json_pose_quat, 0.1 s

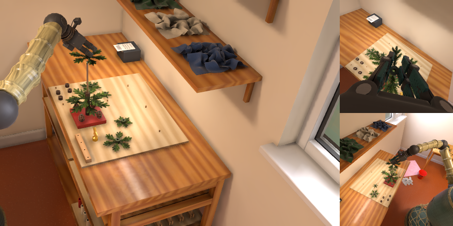R 736 99 1209, 55 44 -71, 63 -78 0, 21. Camera 699 -1456 2084, 21 77 -61, 98 -18 12
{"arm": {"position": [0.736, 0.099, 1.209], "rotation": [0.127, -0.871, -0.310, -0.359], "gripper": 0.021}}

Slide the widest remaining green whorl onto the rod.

{"arm": {"position": [0.706, 0.095, 1.201], "rotation": [0.129, -0.870, -0.313, -0.359], "gripper": 0.000}}
